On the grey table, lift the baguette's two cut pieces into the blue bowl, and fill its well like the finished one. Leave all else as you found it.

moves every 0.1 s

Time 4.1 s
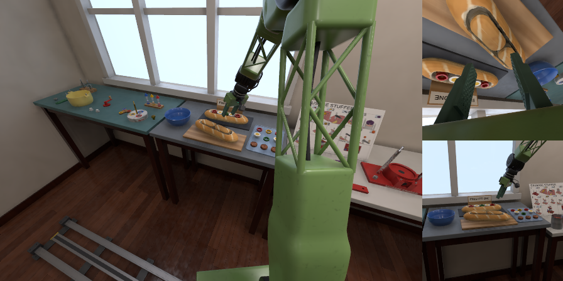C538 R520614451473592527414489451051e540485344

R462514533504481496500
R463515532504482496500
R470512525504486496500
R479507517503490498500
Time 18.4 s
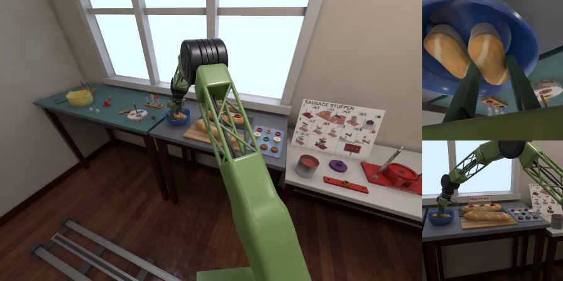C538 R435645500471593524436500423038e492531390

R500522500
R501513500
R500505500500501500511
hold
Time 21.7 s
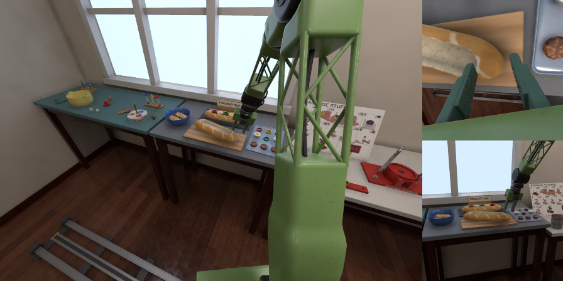C538 R537636445487596526595520477049e545489350

R540504480505479493500
R536505482504479493500
R530511487504481493500
R524518493504484494500
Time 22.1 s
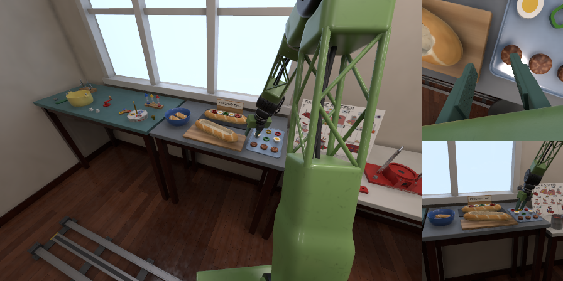C538 R555639436488595530599509513049e554487347

R520522495503485495500
R513523499503486495500
R505524504502488496500
R500517505501493497500
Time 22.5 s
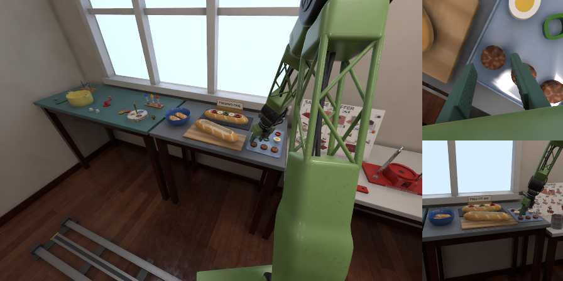C538 R561649436488594531594501533049e558492354

R500506502501497499500
hold
hold
hold
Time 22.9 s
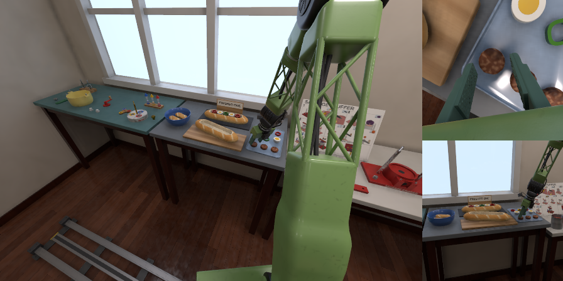C538 R561650436488594532593500536049e558493356

R500500500
R499502501
R498507503
R497510504
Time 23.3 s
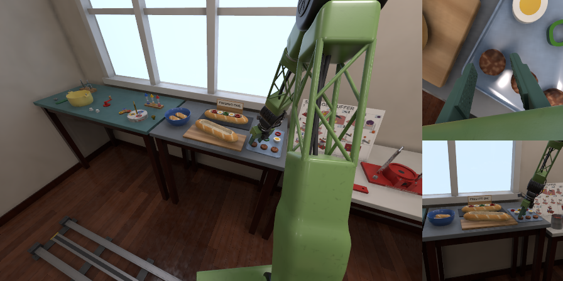C538 R560652437488594532593500536049e558494357

R498509503
R499505502
hold
hold
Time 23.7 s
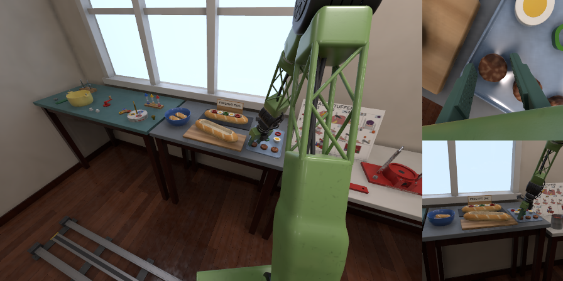C538 R560654438488594532593500536049e558495359

R500500499500500500486
hold
R500500500
hold
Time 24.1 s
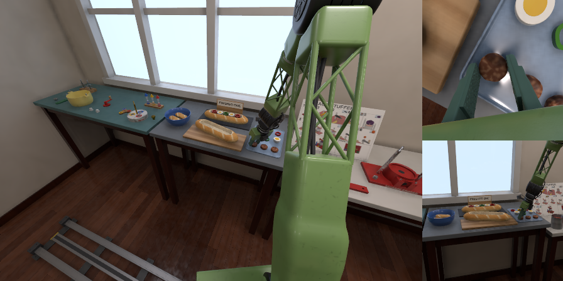C538 R560654438488594532593500536038e558495359

hold
hold
R500487500500504500500
R500475501500508500500
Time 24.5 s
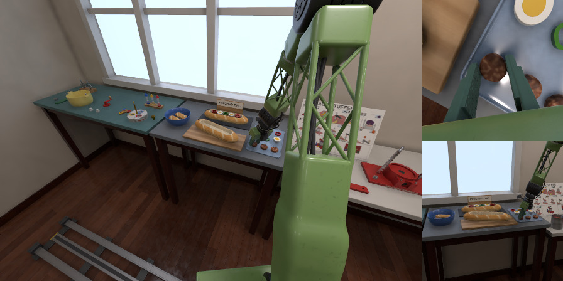C538 R560653437489594532594500533037e557494357

R496471502500510500500
R493474505500510500500
R491474506500510500500
R487476508500510500500
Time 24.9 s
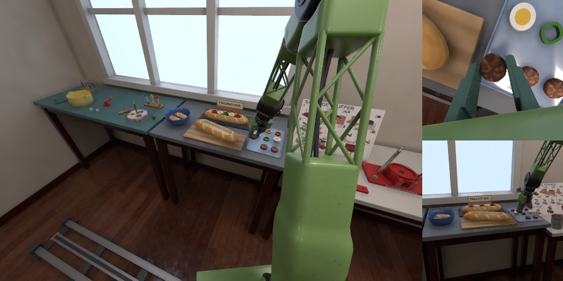C538 R557640439494594533598500519037e553488349

R480485512500510500500
R475491514500511500500
R474493515500511500500
R473495516500511500500
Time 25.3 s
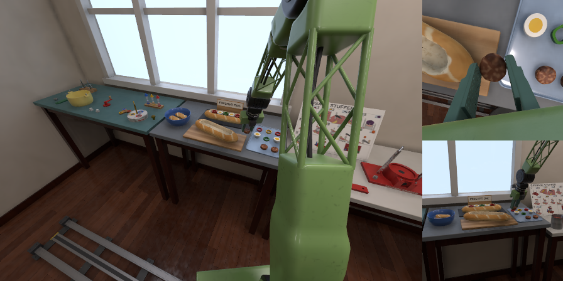C538 R547635445499594534600500504037e546488348

R471498517501512500500
R470500517500512500500
R467500518500513501500
R465500519500514501500
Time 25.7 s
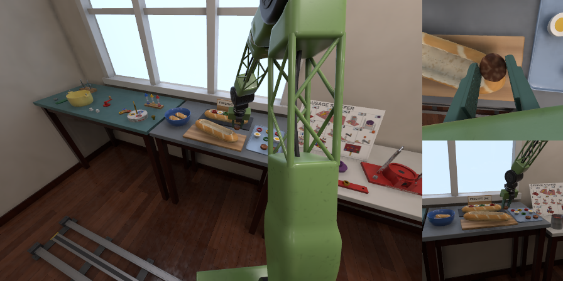C538 R534634453505594533599500485037e536490353

R461499521501515500500
R457499524501516500500
R454500525500518500500
R454500525500518500500
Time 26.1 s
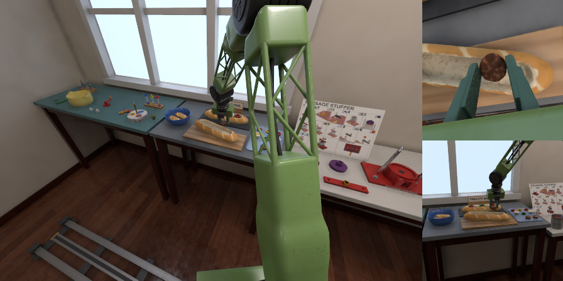C538 R516634463513594531592500461037e524496360

R454500525500518500500
R454501525500518500500
R460505522501514500500
R472511516501508501500
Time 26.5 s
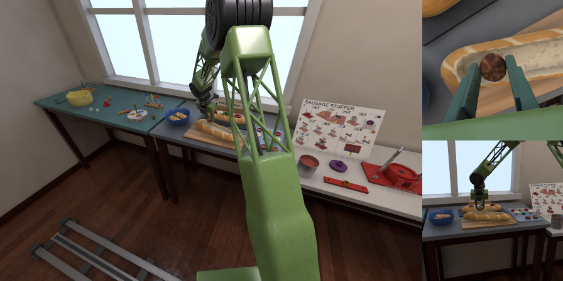C538 R497635474521594527580499439037e511505369

R484511509
R493506503500501500500
hold
hold
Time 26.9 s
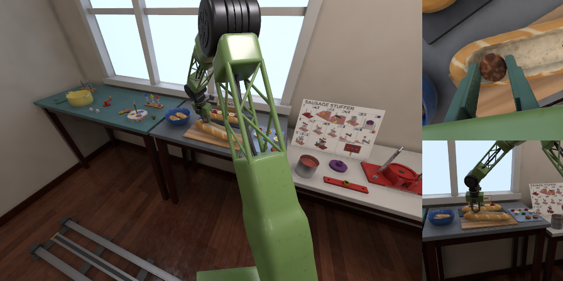C538 R492638476522594526577500437037e507508372

R501500500
hold
hold
R500506500
R500512500
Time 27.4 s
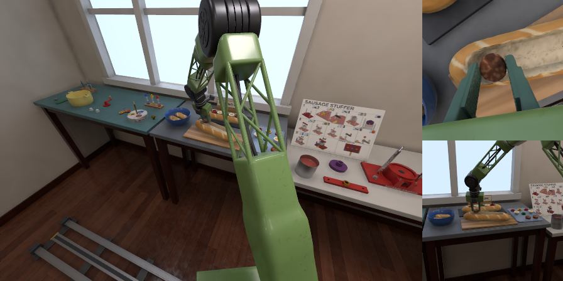C538 R492639476521594526578500437037e507509373

R500516501
R500515500
R500511500
R500506500500500500508
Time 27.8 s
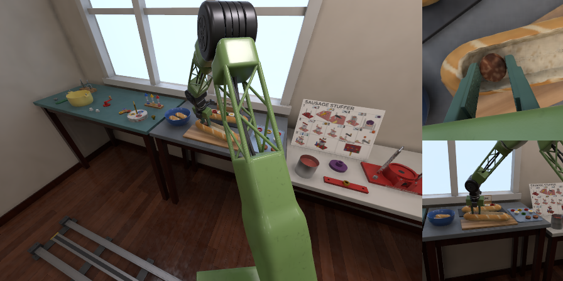C538 R492645476522594526578500437037e506511375

hold
hold
hold
R500500500500500501500
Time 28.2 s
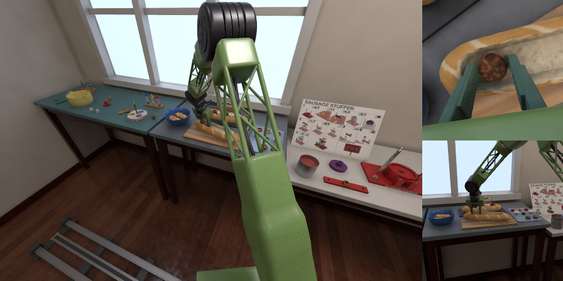C538 R492645476522594526578500437045e506511375

R499500500500499507500
R498498499501498514500
R498497499501498517500
R497497499501498517500
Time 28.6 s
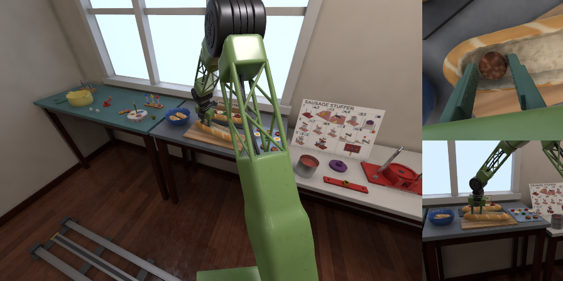C538 R491645476505596528578514439045e512509374

R496498500501498516500
R496497501501498515500
R495498503500499514500
R495498504500499511500
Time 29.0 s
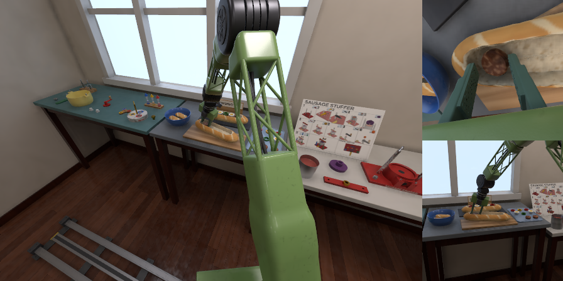C538 R490644476483594529574532441045e519507374

R493499505500499508500
R494499503
R498500501500500502500
hold
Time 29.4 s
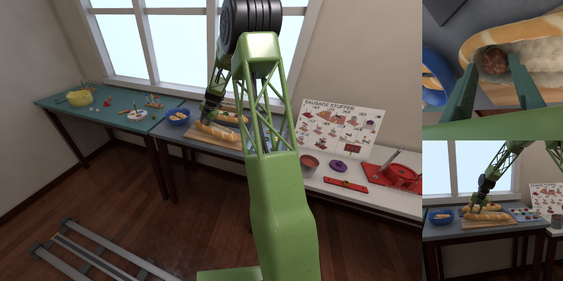C538 R488643478476593529572537441045e520508375

hold
R502489499
R505477497500499500504
R511471492501498499500
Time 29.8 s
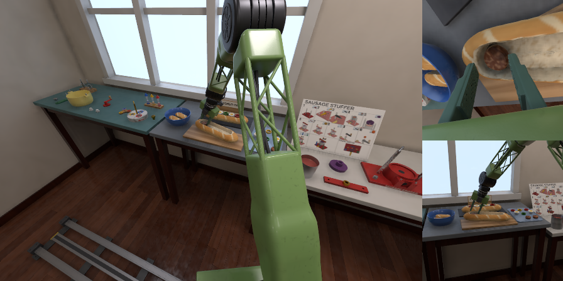C538 R489638477475592529572538442048e522505372

R518475488501496498500
R530486482502492496500
R541498477502488494500
R546505474503486494500
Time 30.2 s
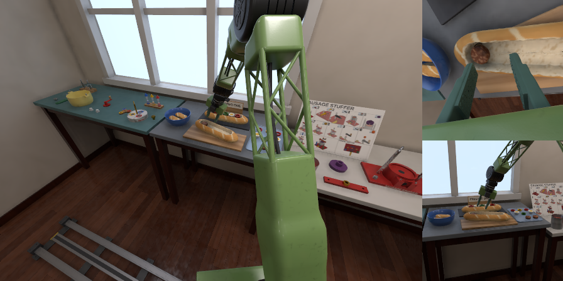C538 R501632469477593529580535452049e528498364

R547505473503485494500
R547505473503485493500
R547505473503485493500
R547505473502485493500
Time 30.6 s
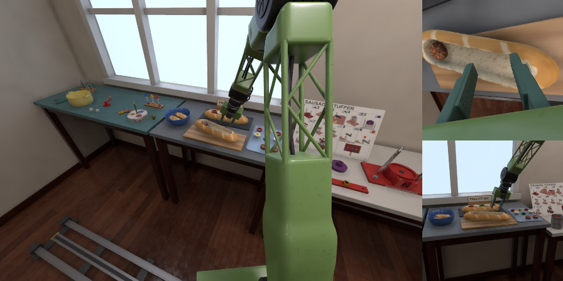C538 R522634457479594529592528473049e539493358

R548505474502485493500
R547505473503485493500
R547505473503485493500
R547505474503485493500
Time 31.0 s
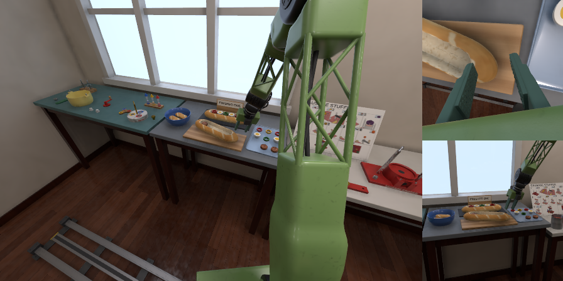C538 R543637445482594528598519497049e549490352

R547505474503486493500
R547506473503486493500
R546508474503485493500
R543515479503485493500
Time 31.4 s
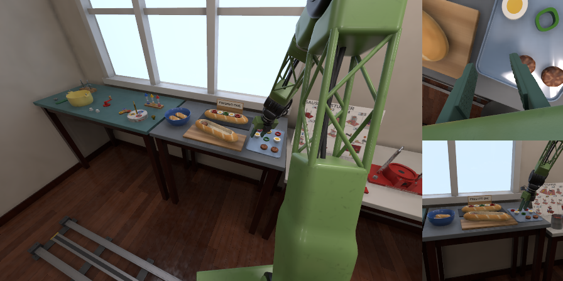C538 R563639434485594530598509519049e559487346

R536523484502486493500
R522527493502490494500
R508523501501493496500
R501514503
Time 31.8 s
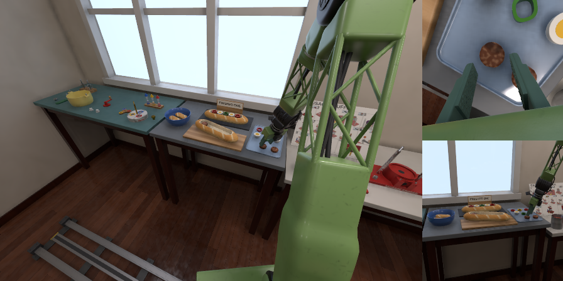C538 R573649430488595530594501535049e566491352

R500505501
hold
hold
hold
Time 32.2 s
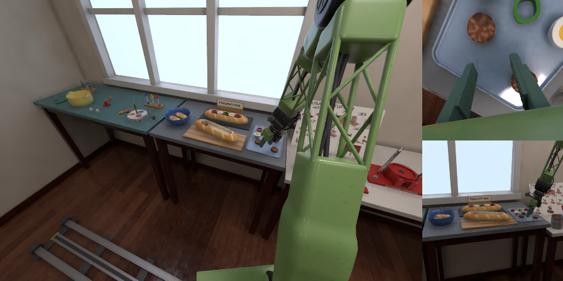C538 R573651430488595530593500536049e566492353

hold
R495499510501500500500
R490499519
R488499525
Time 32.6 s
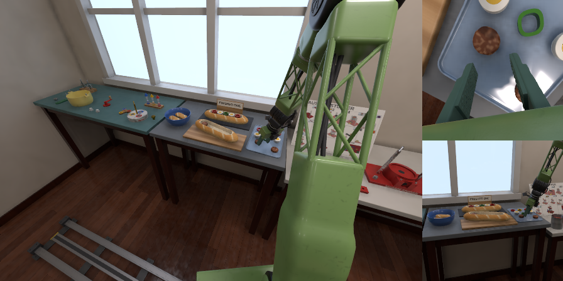C538 R571650436488594531593500536049e564493355

R488499526
R491505519
R495512510
R499510504
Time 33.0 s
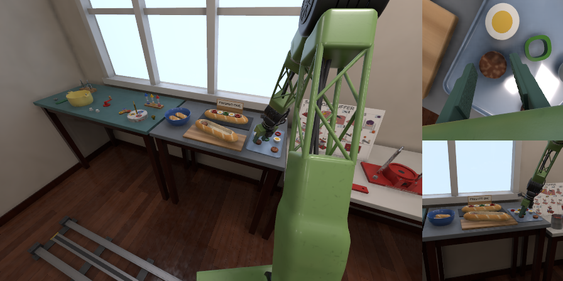C538 R567653443488595531593500536049e562496360

R499506502
hold
hold
hold
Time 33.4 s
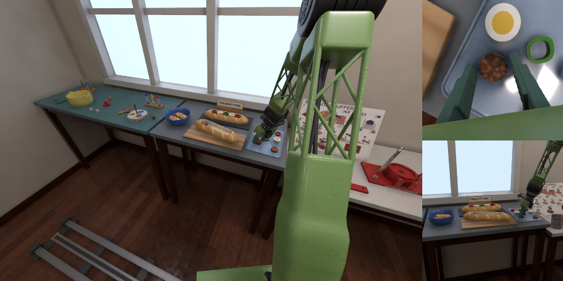C538 R567654443488594531593500536049e562497362

R500500500500500500487
hold
hold
hold
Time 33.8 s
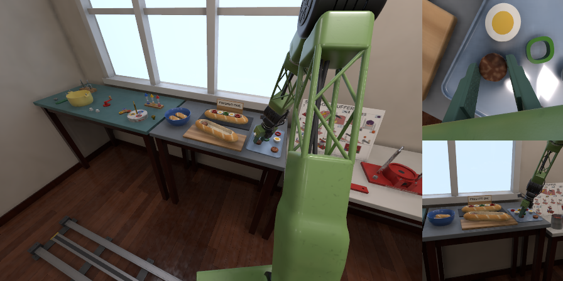C538 R567654443488594531593500536038e562497362

hold
hold
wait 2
R501488500500504500500
R500476501500509500500
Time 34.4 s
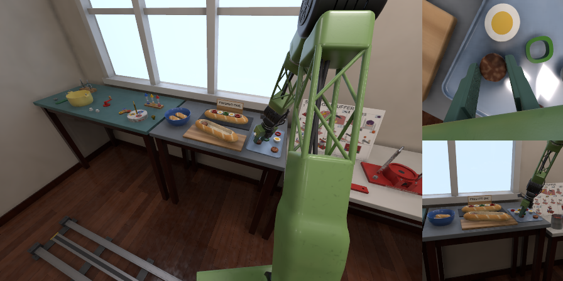C538 R568653443489594531594500533037e562496360

R495470502501512500500
R491471504500512500500
R490471504500512500500
R485477506500513500500
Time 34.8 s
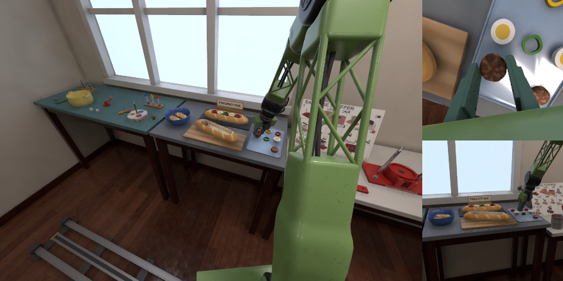C538 R565639444495594533599500516037e557490352

R477486509500513500500
R473491510500512500500
R472493509500512500500
R471497510500513500500
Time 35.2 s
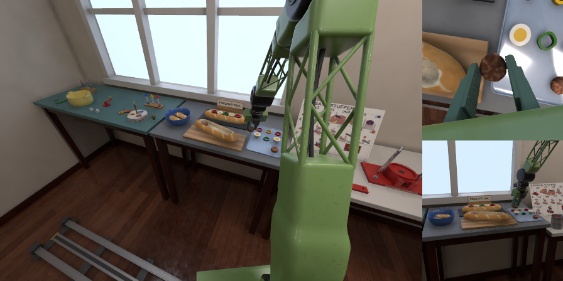C538 R554634448501594533600499497037e548489350

R470499511500513501500
R470500511500513501500
R468499511501514500500
R464500512501515500500
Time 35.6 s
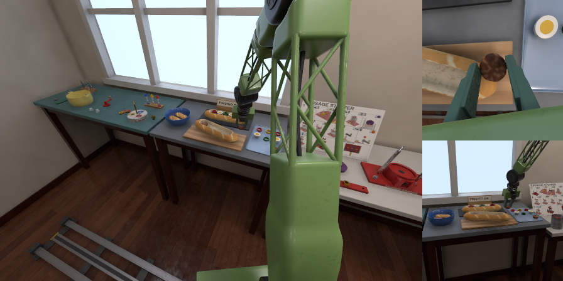C538 R540634453508594533597500477037e539491353

R461499513500516500500
R457499515500518500500
R452500516500520500500
R451501516500521501500
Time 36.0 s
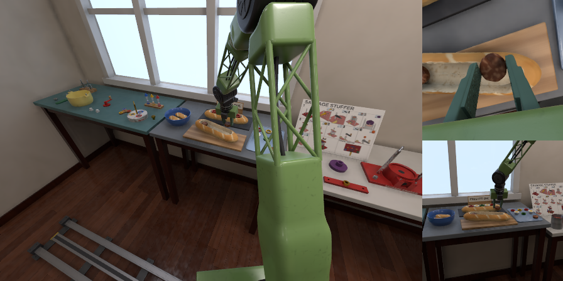C538 R521634460516594529588500452037e526495359

R456504514500518501500
R469509510500510500500
R482512506500504500500
R492507503
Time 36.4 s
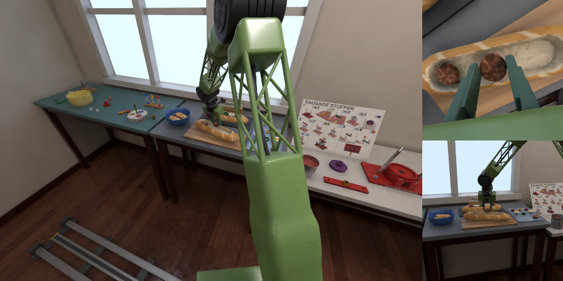C538 R507637465521594526578500437037e516501365

hold
hold
hold
R503507499
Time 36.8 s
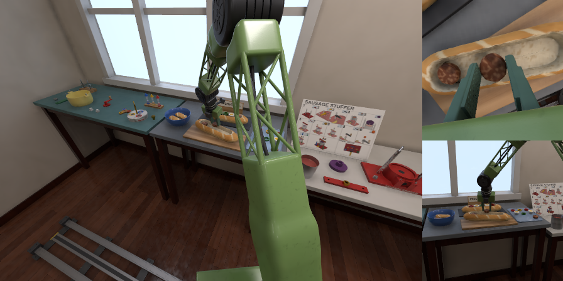C538 R506637465521594526578500437037e516501365

R504514499500501500500
R503517500
R501516500
R500510500
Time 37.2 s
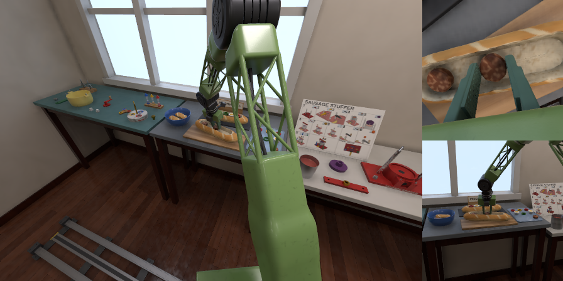C538 R508644465521594526577500436037e515504369

R500505500500500500508
R500501499
hold
hold
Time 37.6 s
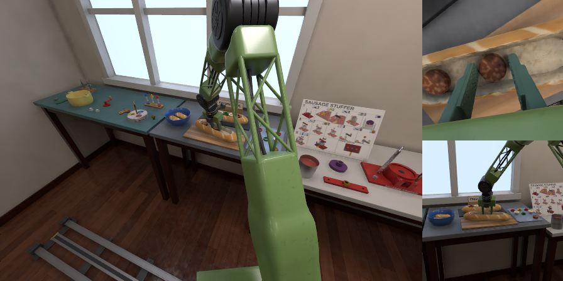C538 R508645465521594526577500436045e515504369

hold
hold
R500489500
R501478500500500500504
R504472497
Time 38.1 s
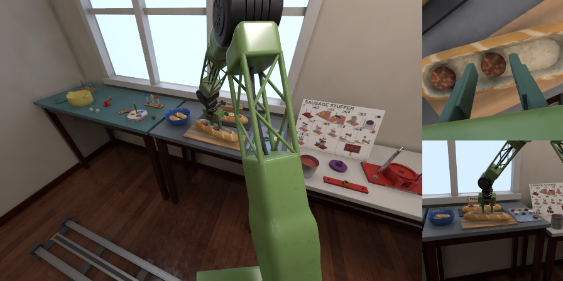C538 R508639464521594526577500436049e516502367

R510474495
R523484488500502500500
R535496481
R542503477500502500500
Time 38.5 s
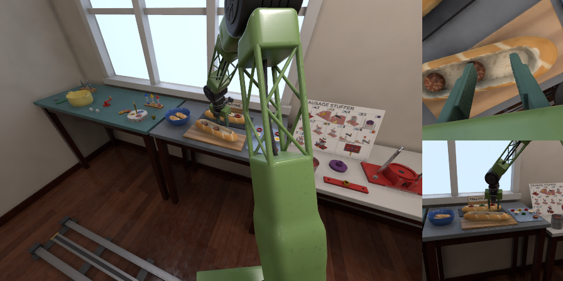C538 R519634458521594525576500435049e522496360

R544504476500503500500
R545504476499503500500
R544504476499503500500
R544503476500503500500
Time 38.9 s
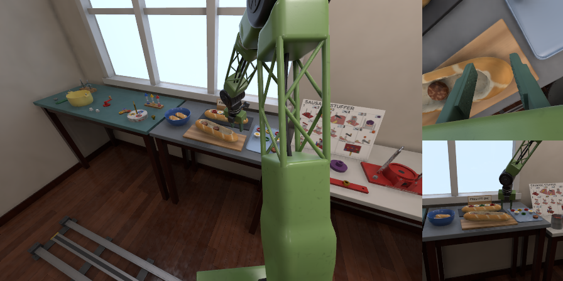C538 R539635447522594524573500432049e532492354

R544504476500503500500
R545505476499503500500
R545504475499503500500
R545504476499503500500
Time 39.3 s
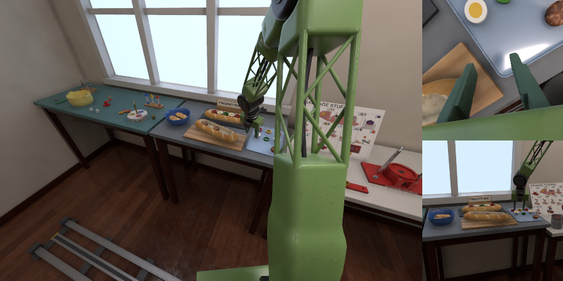C538 R559637436523595523570500429049e542488349

R544504476500503500500
R544505476500503500500
R544508478500503500500
R542516482499503500500
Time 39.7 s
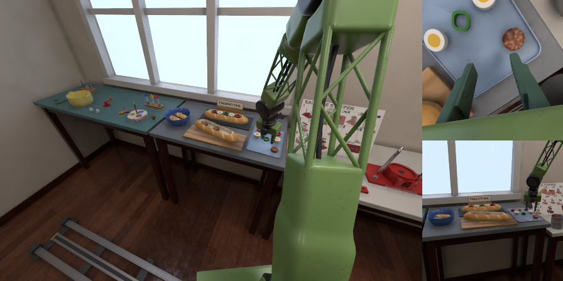C538 R578641426523595522567501426049e553486346

R537523487
R525524495500502499500
R513521500
R505512501
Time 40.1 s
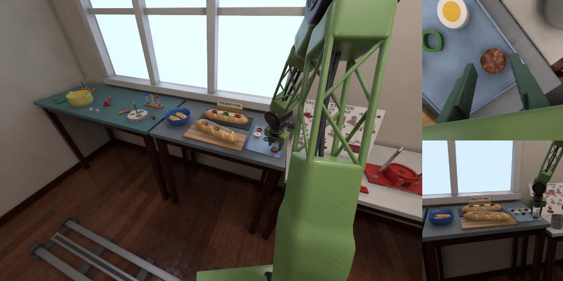C538 R587650424524595521565500424049e560491352

hold
hold
hold
hold
hold
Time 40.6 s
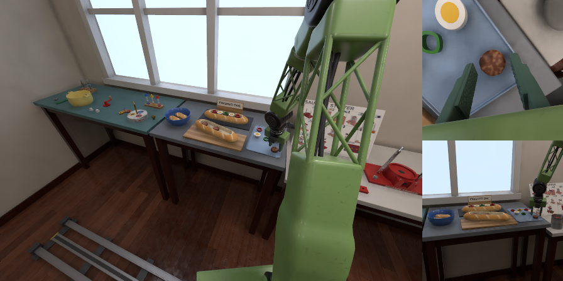C538 R587650424524595521565500424049e560491353

R501506502
R502511503
R502510502
R502505500
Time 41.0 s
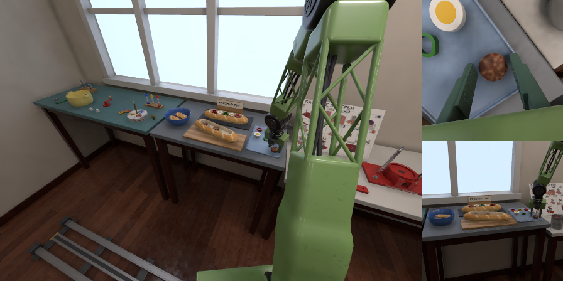C538 R588654425524595521565500424049e561493356

R501502500
hold
hold
R500500500500500500487
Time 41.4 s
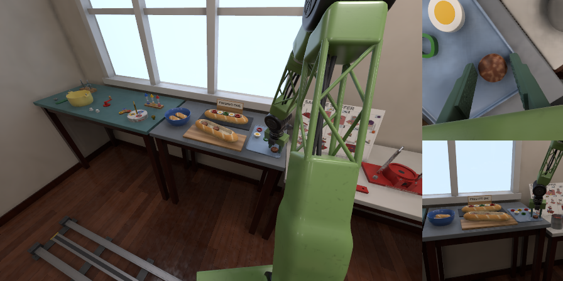C538 R588654425524595521565500424049e562493356

R500500500
hold
hold
hold
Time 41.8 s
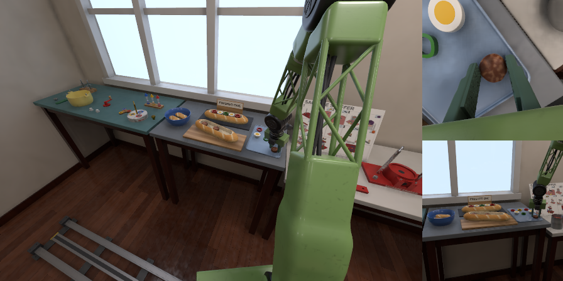C538 R588654425524595521565500424037e562493356

hold
R500489500
R499477501500499500500
R494465502500498500500
